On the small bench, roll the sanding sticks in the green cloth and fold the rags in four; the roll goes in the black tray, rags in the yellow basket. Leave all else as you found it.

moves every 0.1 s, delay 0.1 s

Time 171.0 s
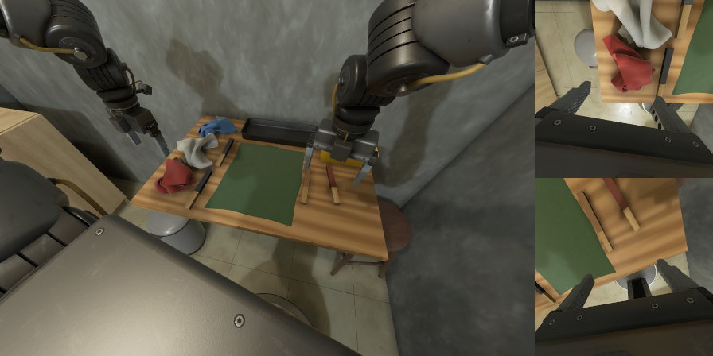C550 R540585324500600500590500456110e567483271 L413592357500600500590500456110e383496309 E526550

hold
E509498
E533491
E567482
E601473
E627466
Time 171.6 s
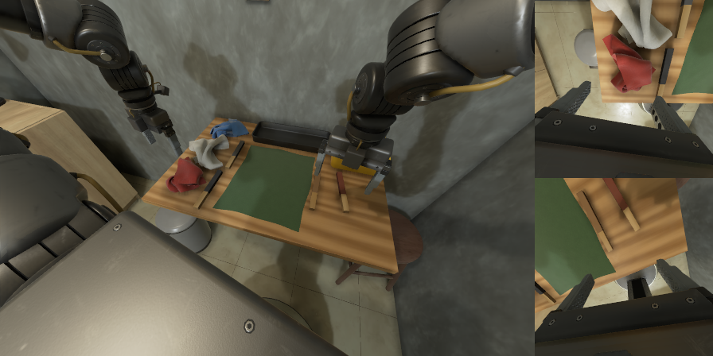C547 R554586317500600500582500443110e573484260 L433593369500600500582500443110e396496325 E534547

E640463
E636463
E618468
E587477
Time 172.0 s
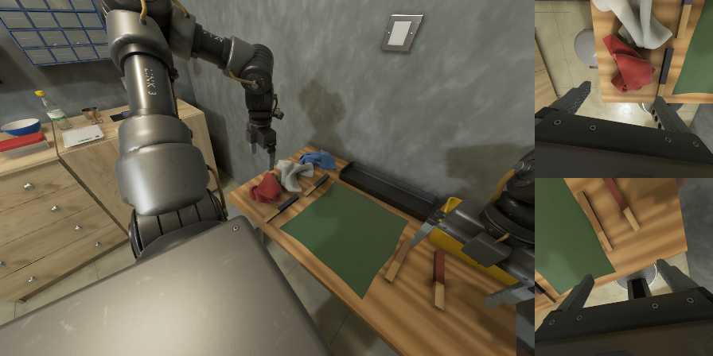C540 R588589280500600500545500411110e578487221 L507595382500600500545500411110e453499362 E563540

hold
hold
hold
hold
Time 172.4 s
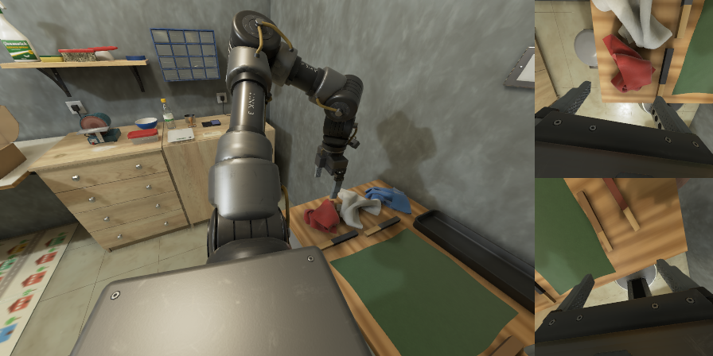C535 R599590252500600500517500402110e573488198 L551597373500600500517500402110e494501369 E580535

hold
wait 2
B500500501
B500500505
B500500513
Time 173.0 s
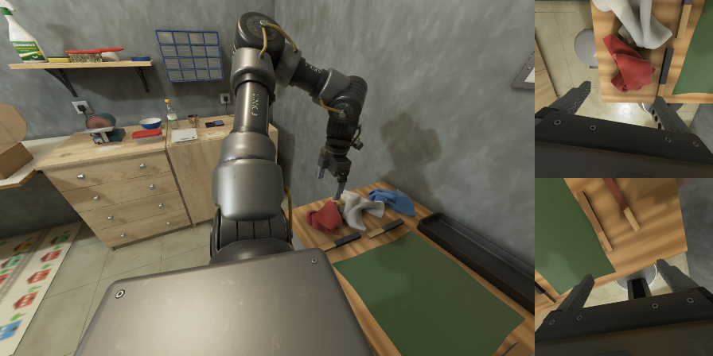C535 R599590251500600500517500401110e572488197 L552597373500600500517500401110e495501369 E580535

B500500521
L499500501 B500500529
B500500536
L499500500 B500500544
